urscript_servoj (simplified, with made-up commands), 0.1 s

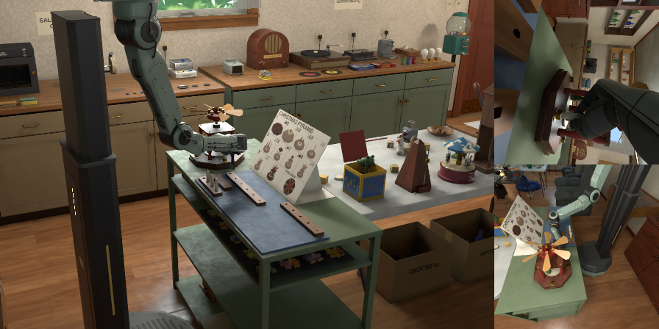R joints -16 14 63 74 -63 -158, 582 347 878, 63 57 -53, -60 79 13, 0, tips 19 50 147, 22 64 149, 8 54 76, -13 52 68. Torso joints 785. Base. Camera -529 -1707 1772, 47 79 -38, 86 -51 1
servoj([-0.2737, 0.2427, 1.0949, 1.2969, -1.0961, -2.7653])
rq_move(255)
set_thumb([0.019, 0.050, 0.147])
set_index([0.022, 0.064, 0.149])
set_middle([0.008, 0.054, 0.076])
set_ring([-0.013, 0.052, 0.068])
set_torso([0.785])
set_base([0.000, 0.000, 0.0000])

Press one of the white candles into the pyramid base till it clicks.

servoj([-0.2742, 0.2391, 1.1005, 1.2976, -1.0967, -2.7641])
set_thumb([0.017, 0.049, 0.147])
set_middle([0.008, 0.053, 0.076])
set_ring([-0.013, 0.052, 0.069])
set_base([0.000, 0.000, 0.0002])
